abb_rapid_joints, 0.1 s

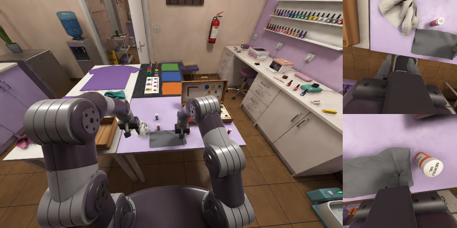R joints -11 41 15 91 0 33 11, 489 -105 818, 1 0 -100, 1 -100 0, 5. L joints 0 8 19 106 1 40 -1, 437 190 970, 13 -1 -99, 1 -100 1, 45. Torso joints 644. Base. Camera 24 -5 1523, 70 -4 -71, -6 -100 0
T_ROB_R: MoveAbsJ [-11.1,40.9,14.8,90.7,0.0,32.9,10.7], vmax, fine, tool0;
T_ROB_R: g_MoveTo 4.7;
T_ROB_L: MoveAbsJ [0.4,7.9,18.6,106.3,0.7,39.5,-0.5], vmax, fine, tool0;
T_ROB_L: g_MoveTo 45.4;
Set_torso [644.4];
Set_base [0.0,0.0,0.0];

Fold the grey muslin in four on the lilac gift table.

T_ROB_R: MoveAbsJ [-11.7,39.3,14.2,91.2,0.0,34.7,11.4], vmax, fine, tool0;
T_ROB_R: g_MoveTo 1.9;
T_ROB_L: MoveAbsJ [0.4,7.8,18.6,106.4,0.7,39.4,-0.5], vmax, fine, tool0;
T_ROB_L: g_MoveTo 45.9;
Set_base [-0.1,0.0,0.0];
